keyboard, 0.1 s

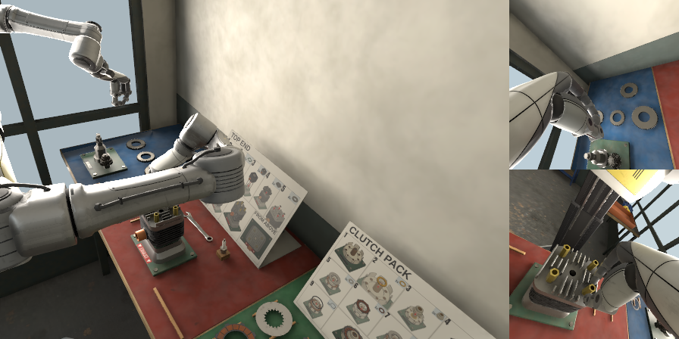R -198 713 839, -1 100 0, -90 -1 -44, 10, tips 16 33 134, 16 69 135, 7 48 75, -11 43 69. L -417 588 1165, 0 100 0, -40 0 -92, 0, tips 19 -44 122, 20 -57 124, 7 -47 74, -11 -45 65. Base. Camera 1757, 6 58 82, 99 -11 0

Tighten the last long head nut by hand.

R> q11 x1
